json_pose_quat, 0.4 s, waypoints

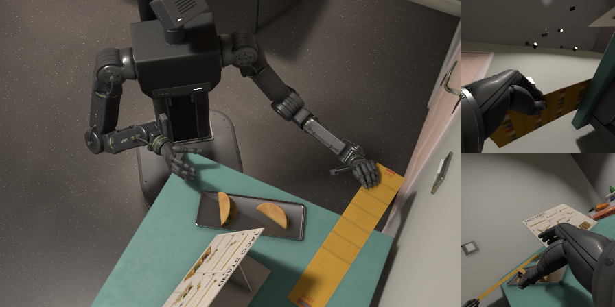R 428 5 110, 39 92 -5, 85 -34 39, 81, tips 13 -10 103, 18 89 104, 3 90 105, -11 90 102, -24 88 86. L 549 519 1, 99 5 9, 8 16 -98, 0, tips 14 -31 104, 18 -43 106, 4 -42 104, -11 -39 102, -23 -41 92. Base. Camera 1266 -45 1592, -49 9 -87, 18 98 0
{"right": {"position": [0.428, 0.005, 0.110], "rotation": [0.258, -0.512, -0.512, -0.640], "gripper": 0.081, "thumb": [0.013, -0.010, 0.103], "index": [0.018, 0.089, 0.104], "middle": [0.003, 0.090, 0.105], "ring": [-0.011, 0.090, 0.102], "little": [-0.024, 0.088, 0.086]}, "left": {"position": [0.549, 0.519, 0.001], "rotation": [0.574, -0.450, 0.503, -0.465], "gripper": 0.000, "thumb": [0.014, -0.031, 0.104], "index": [0.018, -0.043, 0.106], "middle": [0.004, -0.042, 0.104], "ring": [-0.011, -0.039, 0.102], "little": [-0.023, -0.041, 0.092]}, "base": [0.000, 0.000, 0.000]}

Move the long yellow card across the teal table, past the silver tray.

{"right": {"rotation": [0.258, -0.512, -0.511, -0.641]}, "left": {"gripper": 0.025, "thumb": [0.013, -0.018, 0.104], "index": [0.018, -0.060, 0.105], "middle": [0.004, -0.055, 0.104], "ring": [-0.011, -0.057, 0.103], "little": [-0.023, -0.061, 0.092]}}
